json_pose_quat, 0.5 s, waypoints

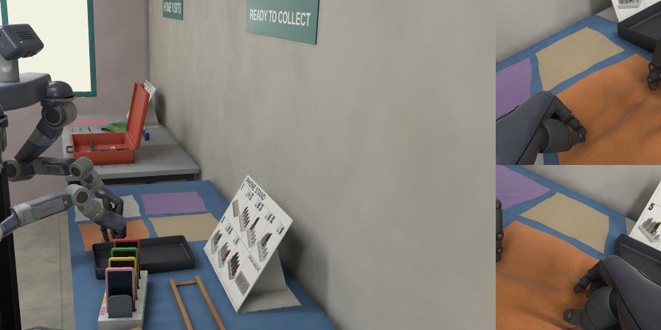R 385 2 17, -12 24 -96, 88 47 1, 17, tips 15 23 126, 15 66 128, 7 43 73, -10 40 65, -21 39 59. L 314 138 16, 9 -27 -96, -89 -45 4, 0, tips 11 -44 125, 17 -50 125, 6 -44 69, -10 -40 61, -21 -39 55. Base. Camera 1176 -1644 820, -19 94 -28, 98 21 4
{"right": {"position": [0.385, 0.002, 0.017], "rotation": [0.115, -0.509, -0.850, -0.073], "gripper": 0.017, "thumb": [0.015, 0.023, 0.126], "index": [0.015, 0.066, 0.128], "middle": [0.007, 0.043, 0.073], "ring": [-0.010, 0.040, 0.065], "little": [-0.021, 0.039, 0.059]}, "left": {"position": [0.314, 0.138, 0.016], "rotation": [0.092, 0.844, -0.517, 0.108], "gripper": 0.000, "thumb": [0.011, -0.044, 0.125], "index": [0.017, -0.050, 0.125], "middle": [0.006, -0.044, 0.069], "ring": [-0.010, -0.040, 0.061], "little": [-0.021, -0.039, 0.055]}, "base": [0.000, 0.000, 0.000]}

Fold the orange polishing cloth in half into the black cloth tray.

{"right": {"rotation": [0.116, -0.510, -0.850, -0.071], "gripper": 0.076, "thumb": [0.015, -0.013, 0.122], "index": [0.015, 0.108, 0.123], "middle": [0.007, 0.043, 0.074], "little": [-0.021, 0.039, 0.060]}, "left": {"position": [0.314, 0.139, 0.021], "rotation": [0.069, 0.846, -0.514, 0.122], "gripper": 0.068, "thumb": [0.015, 0.012, 0.123], "index": [0.016, -0.106, 0.123], "middle": [0.006, -0.044, 0.074], "ring": [-0.010, -0.040, 0.065], "little": [-0.021, -0.039, 0.059]}}
